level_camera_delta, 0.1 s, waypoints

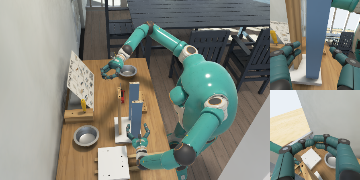R -131 813 956, -46 20 -86, -84 20 50, 0, tips 0 -9 129, 12 4 128, -12 8 131. L 51 1091 848, -14 -3 99, 99 -3 14, 80, tips 0 49 145, 12 -48 147, -12 -47 146. Base. Camera 1283, 2 68 73, 100 -4 0

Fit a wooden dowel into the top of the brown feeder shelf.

R522515507499482520500t500502498i500500500m500496498 L500500500499500501501t500500500i500499500m500500500 B500500500
